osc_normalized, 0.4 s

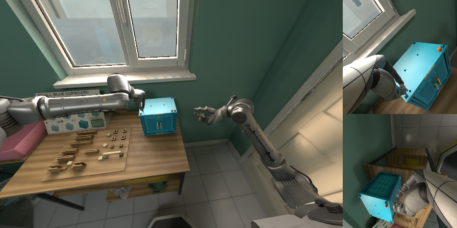R 614 -214 256, 56 83 -4, -2 -3 -100, 7, tips 16 33 134, 17 68 136, 7 47 80, -11 43 71. L 685 99 264, 4 -1 -100, -94 34 -4, 0, tips 17 -38 134, 17 -59 136, 7 -48 68, -11 -46 60. Base. Head -7 42. Camera 139 -11 694, 73 -9 -68, -12 -99 0

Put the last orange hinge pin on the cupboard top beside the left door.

[0.000, 0.000, 0.000, 0.000, 0.000, 0.000, 0.85, 0.000, 0.000, 0.000, 0.000, 0.000, 0.000, 0.000, 0.000, 0.000, 0.000, 0.000, 0.000, -0.002, -0.009, -0.023, -0.010, -0.002, -0.020, 1.00, 0.000, 0.000, 0.000, 0.000, 0.000, 0.000, 0.000, 0.000, 0.000, 0.000, 0.000, 0.000, 0.000, 0.000, 0.000, 0.000, 0.000]
